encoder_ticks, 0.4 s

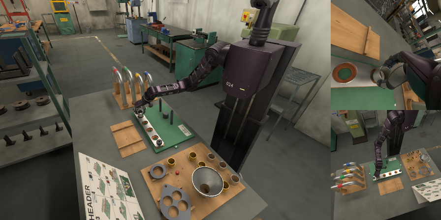R joints -13 33 23 92 13 -61 27, 346 -513 60, -9 -10 -99, 75 -66 0, 35, tips 12 14 104, 20 61 105, 5 62 106, -9 36 47, -18 35 43. Torso joints 762. Base. Camera 785 266 741, -53 -60 -60, -76 65 1
1895,2429,2312,3099,2190,1353,2354,35,12,14,104,20,61,105,5,62,106,-9,36,47,-18,35,43,762,0,0,2048

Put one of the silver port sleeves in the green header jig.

1901,2419,2306,3082,2178,1377,2356,20,12,27,102,20,57,104,5,55,104,-9,36,47,-18,35,43,762,0,0,2048
